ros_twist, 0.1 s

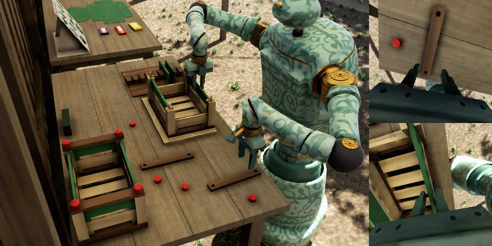R 428 -189 121, 1 0 -100, -100 0 -1, 24. L 417 239 66, 0 0 -100, 6 -100 0, 54. Base. Camera 918 1011 869, -27 -76 -59, -94 34 0

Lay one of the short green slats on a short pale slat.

right_twist: {linear: {x: -0.005, y: 0.003, z: 0.013}, angular: {x: 0.00, y: 0.00, z: 0.00}}
right_gripper: {position: 0.024}
left_twist: {linear: {x: 0.000, y: 0.000, z: 0.000}, angular: {x: 0.00, y: 0.00, z: 0.00}}
left_gripper: {position: 0.054}
cmd_vel: {linear: {x: 0.000, y: 0.000}, angular: {z: 0.00}}
